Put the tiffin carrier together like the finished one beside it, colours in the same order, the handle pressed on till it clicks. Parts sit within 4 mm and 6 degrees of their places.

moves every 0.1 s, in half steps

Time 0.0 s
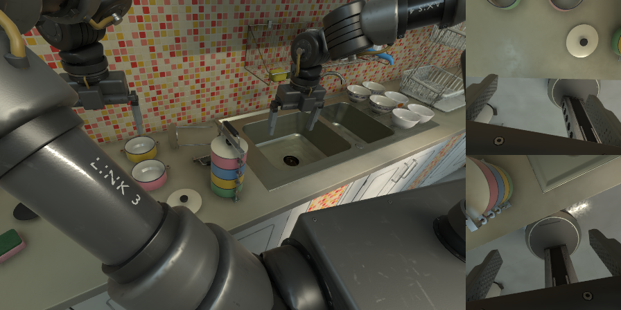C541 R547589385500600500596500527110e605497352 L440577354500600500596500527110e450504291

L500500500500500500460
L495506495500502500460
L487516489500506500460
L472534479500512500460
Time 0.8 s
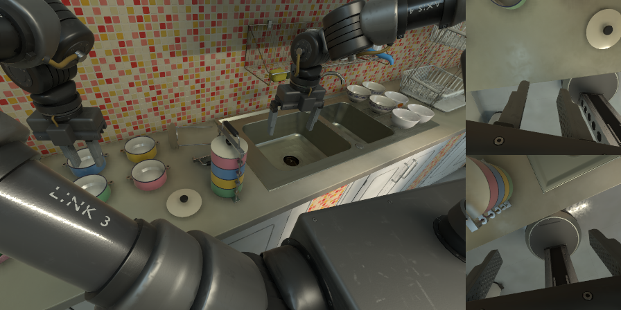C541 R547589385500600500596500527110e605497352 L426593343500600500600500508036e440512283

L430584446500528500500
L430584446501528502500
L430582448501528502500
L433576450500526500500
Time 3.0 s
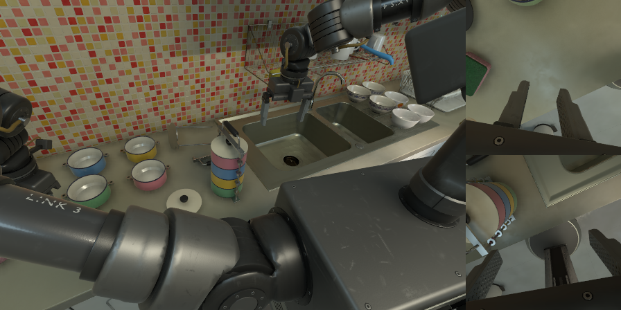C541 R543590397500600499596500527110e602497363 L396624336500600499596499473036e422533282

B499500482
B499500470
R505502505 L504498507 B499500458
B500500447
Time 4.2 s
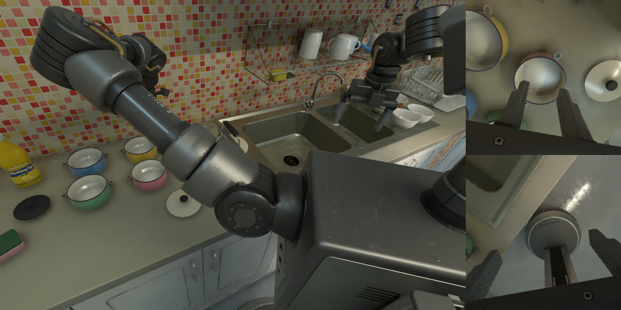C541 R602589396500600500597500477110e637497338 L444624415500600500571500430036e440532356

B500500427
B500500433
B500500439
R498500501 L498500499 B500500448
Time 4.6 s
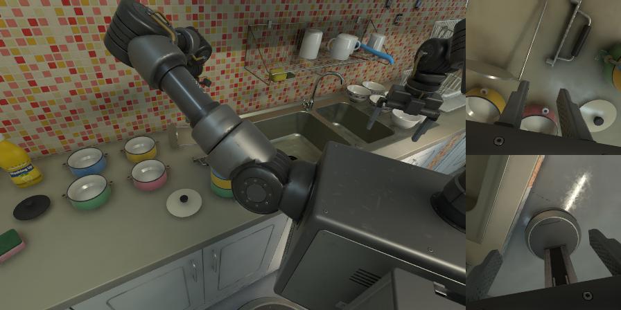C541 R624589387500600500591500458110e646497325 L473624438500600500556500417036e457532382

R498500501 L498500499 B500500459
B500500470
L496500499 B500500481
hold
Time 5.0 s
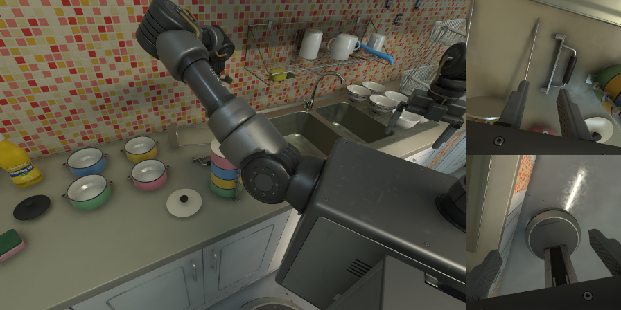C541 R633589382500600500586500449110e650497317 L488624447500600500548500412036e467532392

R496500501 L495500497
L498500499
hold
hold
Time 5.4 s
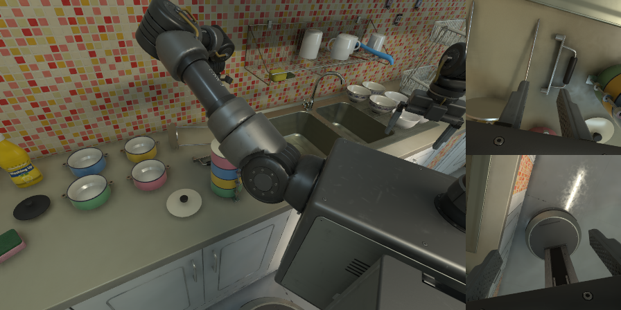C541 R633589383500600500586500449110e649497318 L487624447500600500547500412036e466533392

hold
L500496500501512502500
L498494499499526504500
L498494499498542507500
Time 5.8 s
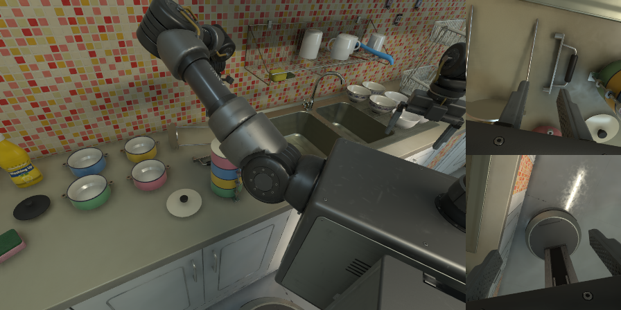C541 R633589383500600500586500449110e649497318 L487623447499600500540500408036e467531392

L498496499496554509500
L498502501496560509500
L498506501496560509500
L496508501494558510500
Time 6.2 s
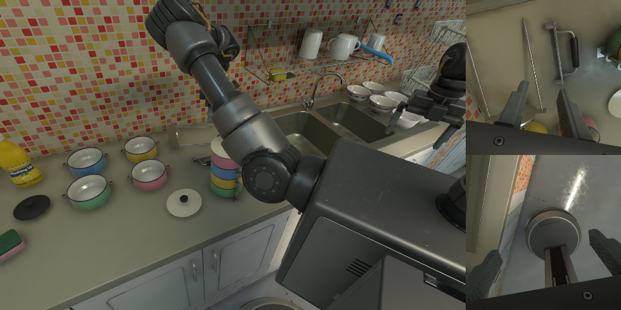C541 R633589383500600500586500449110e649497318 L487623447492600499500499400036e472528394

L496510499492560510500
L496512499492560508500
L496514501492558508500
L496514501490560509500
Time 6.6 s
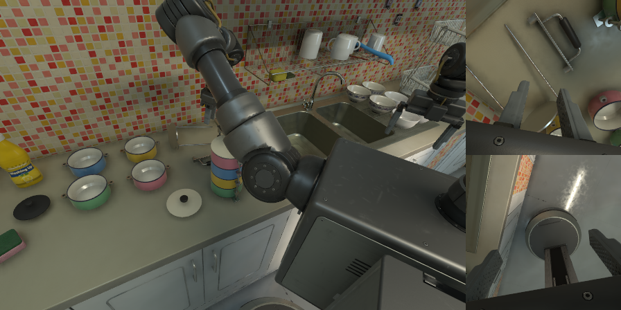C541 R633589383500600500586500449110e649497318 L486626447485599498459492409036e478526397

L496516501488558509500
L496518501488558509500
L496518501488558509500
L496518501486558508500
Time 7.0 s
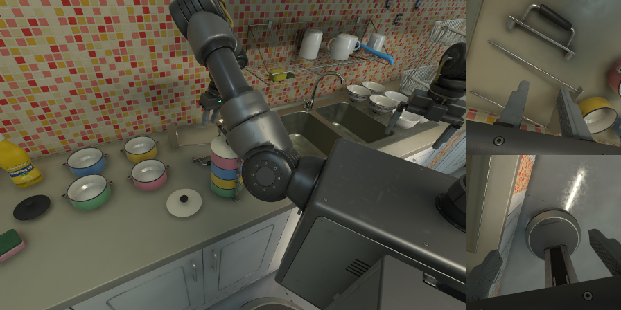C541 R633589383500600500586500449110e649497318 L485630447477597498426481435036e485525400

L496518501484558509500
L497520503484558509500e520512520
L497520503482558509500e517514518
L496522501481558507500e511520520
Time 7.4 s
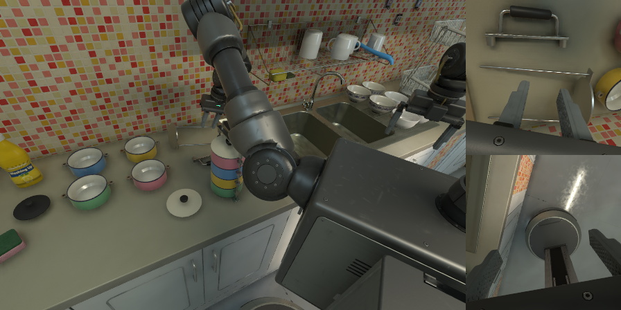C541 R633589382500600500586500449110e649497318 L484634448470595497408470473036e490526405

L494522502479558508500e513518519
L496522501479558508500e516518521
L497522503477556508500e513522519
L497522503477554508500e515522519
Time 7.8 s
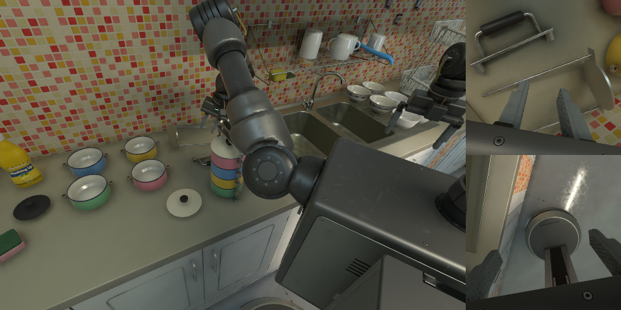C541 R633589382500600500586500449110e649497318 L483638448463593496408464517036e493530409

L494524502477554506500e513524519
L494522502475556507500e513522519
L492524502473554507500e518524520
L492524502473554507500e513528519
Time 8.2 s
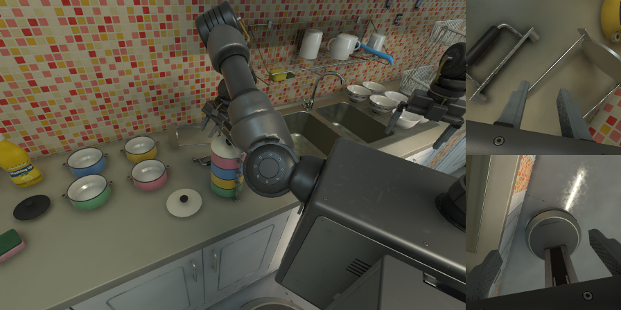C541 R633589382500600500586500449110e649497318 L482643449457590495425467557036e496535413

L495524503473554507500e515524517
L494520502475548507500e517522516
L492518500477542506500e507522512
L492516500483530505500e500520508
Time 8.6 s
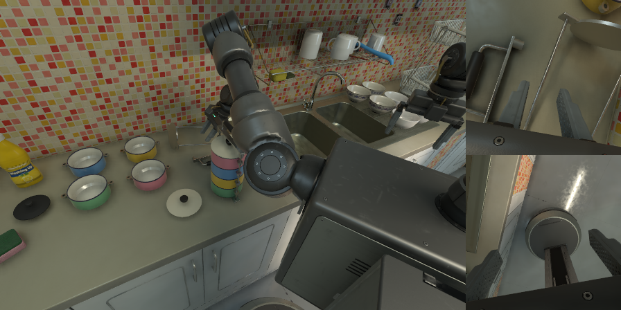C541 R633589383500600500586500449110e649497318 L480648449451587495451477584036e499540416

L491514498488520503500
hold
L498502499
L500500500
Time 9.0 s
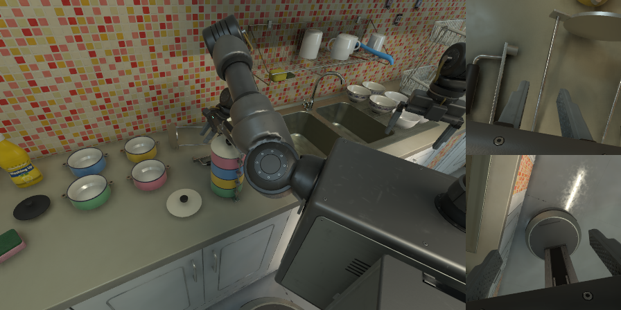C541 R633589383500600500586500449110e649497318 L479650449449586495459481589036e499542417

hold
L498502501
L489516499
L479534497
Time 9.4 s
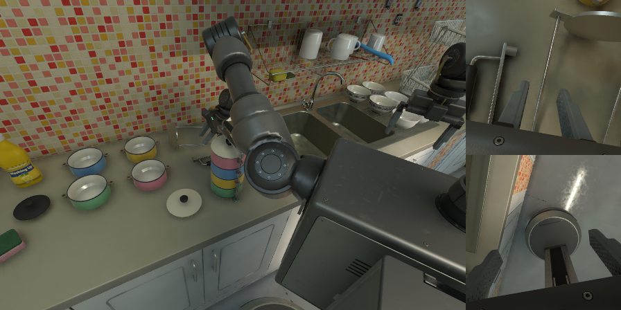C541 R633589382500600500586500449110e649497318 L478651449449586495459481589036e498543417

L472544497
L472544497
L479536497
L485526498
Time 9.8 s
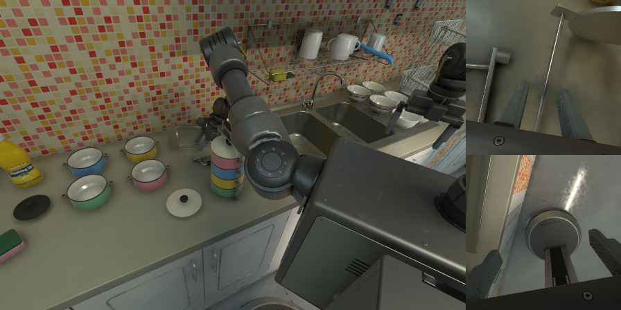C541 R633589383500600500586500449110e649497318 L472660449449586494459481589036e496550419

L493512498
L498504499
L500500500
L500500500500500500464
hold
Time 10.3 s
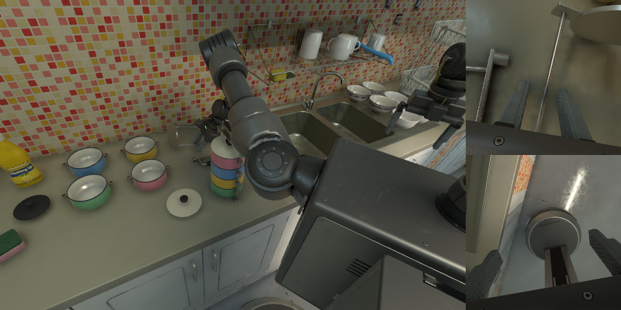C541 R633589383500600500586500449110e649497318 L472662448449586494459481589028e496551419

hold
hold
hold
hold
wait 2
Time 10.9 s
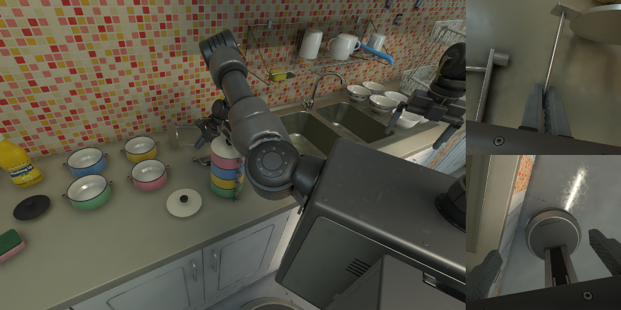C541 R633589383500600500586500449110e649497318 L472662448449586494459481589005e496551419

L500490500506500490500
L498480501511500478500
L503470505516500469500
L514466513519500462500
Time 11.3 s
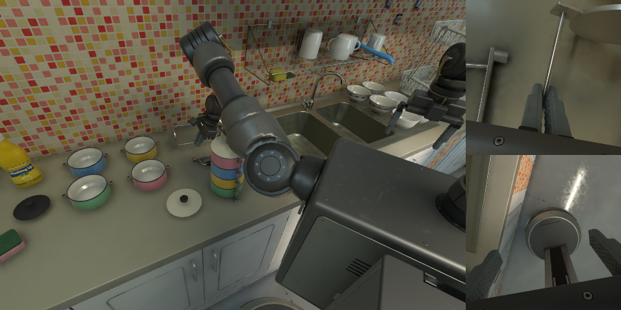C541 R633589382500600500586500449110e649497318 L472657449464593502456481588005e485546413

L527464524522500459500
L535464532522500459500
L541464539524500456500
L538466540524498456500
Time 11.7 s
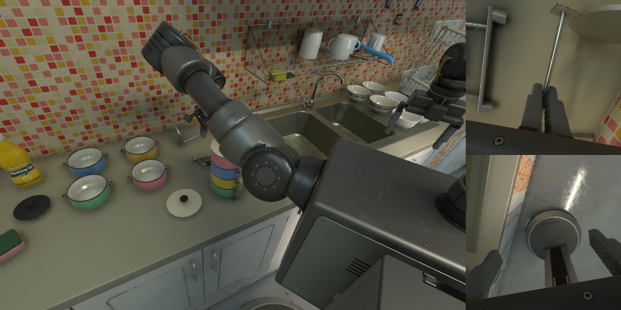C541 R633589383500600500586500449110e649497318 L479650456494598518450482584005e466545399

L530470533522494459500
L520474528522492459500
L507478519525488460500e442524439
L496480507525486460500e454500436
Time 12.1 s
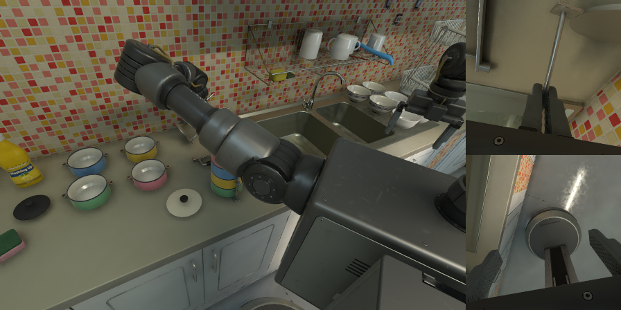C541 R633589383500600500586500449110e649497318 L482645461519592534439484578005e452552386

L485482498525482462500e462488436
L480484493526480464500
L476490488526480464500
L473492484526482466500
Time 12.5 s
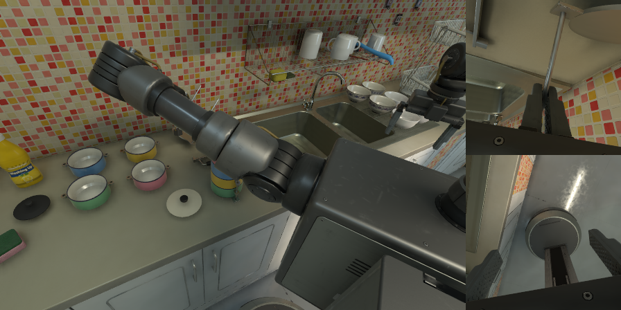C541 R633589382500600500586500449110e649497318 L479642460537575554426488566005e445550374

L472498481526482466500
L474502480529482468500
L475506478529486468500
L475508476529490469500
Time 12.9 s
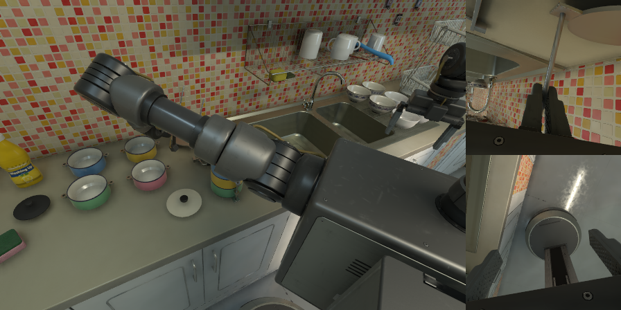C541 R633589382500600500586500449110e649497318 L474642455546551572418495556005e440554367

L475508478526494474500
L481508482521498480500
L486508487517500485500
L489506490513500488500
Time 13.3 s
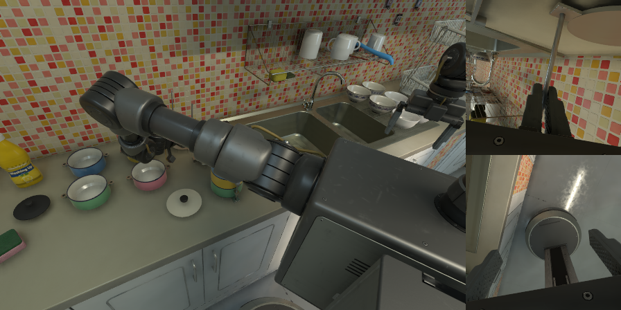C541 R633589383500600500586500449110e649497318 L470643451551533579416499555005e439564368

L492504492512500491500
L494504493510500491500
L497502495
hold
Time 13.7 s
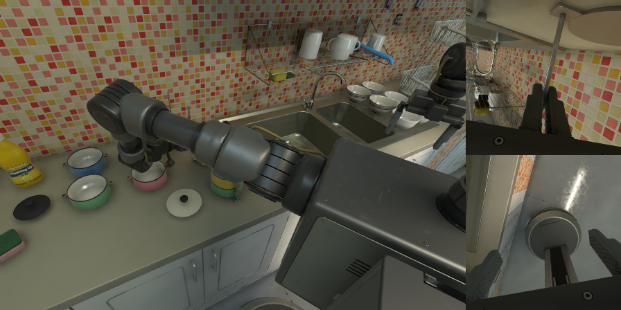C541 R633589382500600500586500449110e649497318 L469644450553525581416499555005e440570371

hold
hold
L500500500500500500500
hold
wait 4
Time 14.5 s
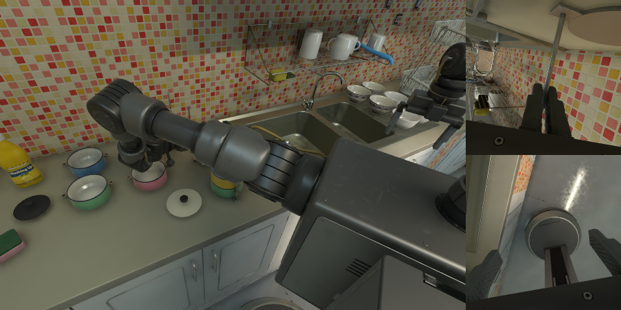C541 R633589382500600500586500449110e649497318 L469644450553526581416499555005e440569371

hold
hold
L500500500500500500525
hold
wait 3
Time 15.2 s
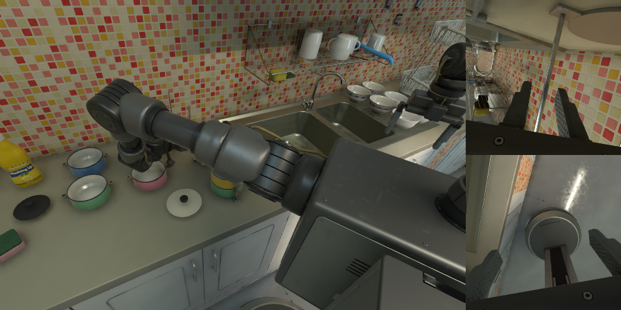C541 R633589383500600500586500449110e649497318 L469644450553526581416500555030e440569371

hold
L498498494
L489494480
L476490465
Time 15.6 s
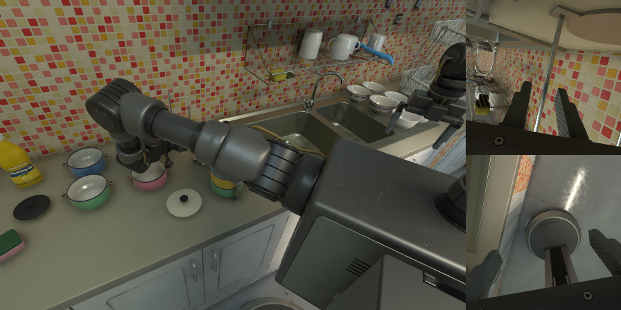C541 R633589383500600500586500449110e649497318 L467643448553526581416499555030e439569371

L472488458
L472490458497500503506
L464494458492500510500
L451498457487502520500
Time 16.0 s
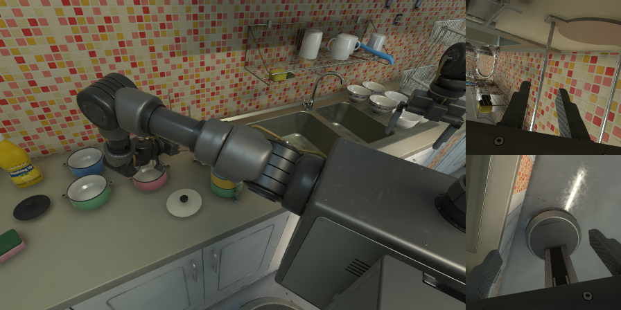C541 R633589383500600500586500449110e649497318 L460642439551531580416497555036e439564367

L431502450479506528500
L410506441474508534500
L390508436469510539500
L383510436467510540500
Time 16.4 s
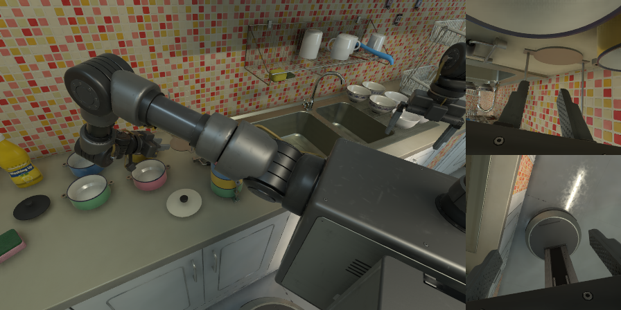C541 R633589382500600500586500449110e649497318 L441643427545558568422488561036e440552363

L379508435467512540500
L381508435467514538500
L381506435465514538500
L381504433463514539500
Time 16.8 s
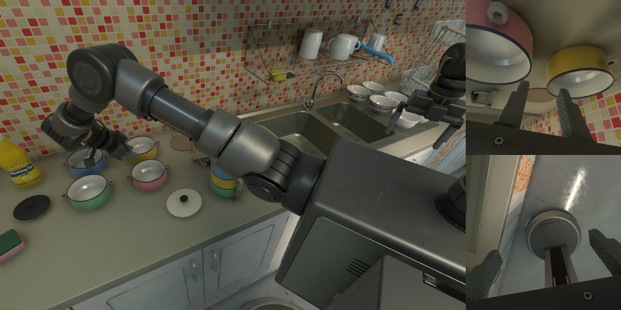C541 R633589382500600500586500449110e649497318 L416644413531583547432484572036e442546364

L380502431462516537500
L384500432462518535500
L391500434461520533500
L405502440463518531500
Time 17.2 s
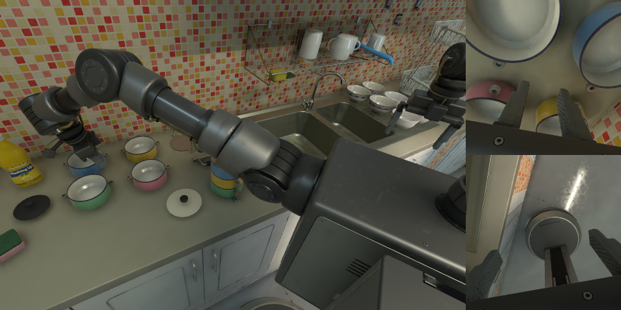C541 R633589382500600500586500449110e649497318 L393644399513597519445491583036e443549368

L424504450466516528500
L447506464473512522500
L470512479481510513500
L485516490489506507500
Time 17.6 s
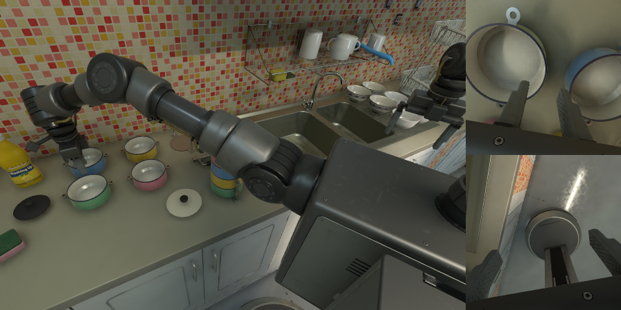C541 R633589383500600500586500449110e649497318 L383645393502600502453499588036e444554374

L495514495495502503500
hold
hold
hold
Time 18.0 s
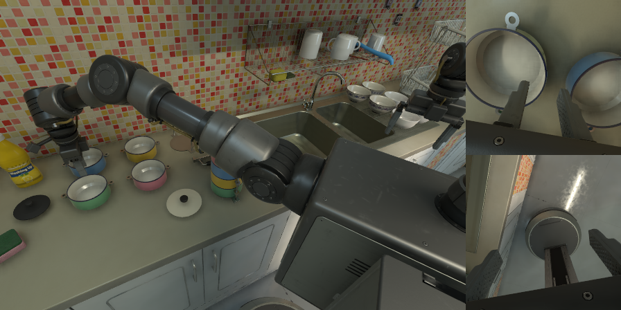C541 R633589383500600500586500449110e649497318 L382647392500600500453500589036e444556375

hold
L500502500
L500520500
L501538502
L501548502
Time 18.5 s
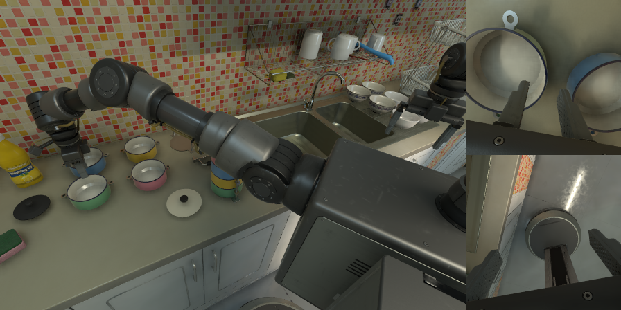C541 R633589382500600500586500449110e649497318 L382651392500600500454500589036e443558375

L498546501
L499538498
L502526499
L502514499
